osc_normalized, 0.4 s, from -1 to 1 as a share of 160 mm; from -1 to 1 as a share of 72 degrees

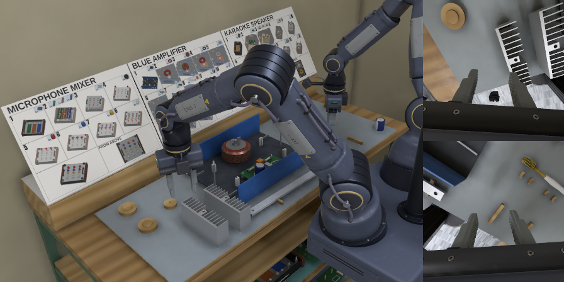R 381 -218 962, 0 1 -100, 62 -79 -1, 46. L 411 391 1013, 0 0 -100, -44 -90 0, 46. Base. Camera -377 949 1730, 65 -55 -51, -67 -74 -6

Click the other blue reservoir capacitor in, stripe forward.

[-0.127, -0.677, -0.016, 0.002, -0.005, 0.196, 0.16, 0.000, -0.003, 0.001, 0.000, 0.000, 0.000, 0.16, 0.000, 0.000, 0.000]
